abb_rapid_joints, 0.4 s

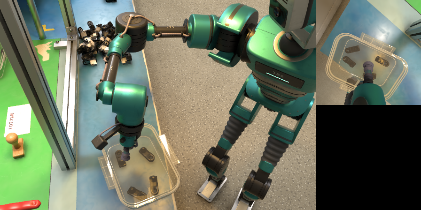R joints 128 51 -94 84 -92 79 27, 542 -220 86, 28 4 -96, 12 -99 0, 40. Torso joints 365. Camera 818 71 744, -54 -38 -75, -58 81 1
MoveAbsJ [128.2,50.6,-93.9,84.3,-91.6,79.4,27.0], vmax, fine, tool0;
g_MoveTo 40.0;
Set_torso [365.1];

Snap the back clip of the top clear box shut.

MoveAbsJ [124.7,54.3,-91.9,82.4,-99.0,64.4,23.5], vmax, fine, tool0;
